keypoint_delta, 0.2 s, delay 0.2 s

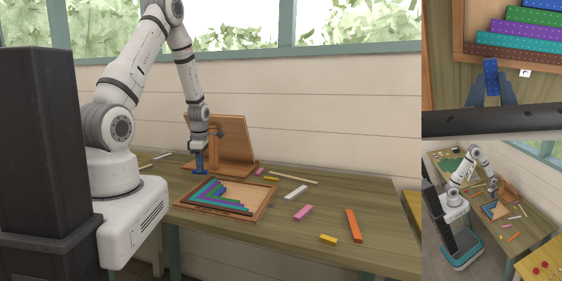R -50 371 1055, 0 100 0, -22 0 -97, 19. Base. Camera 440, 0 24 97, 100 2 0

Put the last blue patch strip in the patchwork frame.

R555501417499499481504499519 B500500500
